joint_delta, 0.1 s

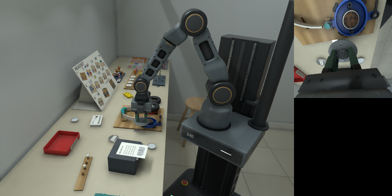R joints 55 22 129 0 30 -91, 257 -284 73, 0 0 -100, -58 81 0, 31. Torso joints 503. Base. Camera 900 311 621, -67 -59 -44, -67 74 3

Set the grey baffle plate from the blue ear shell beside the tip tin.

R430549447501504570494 B500500500
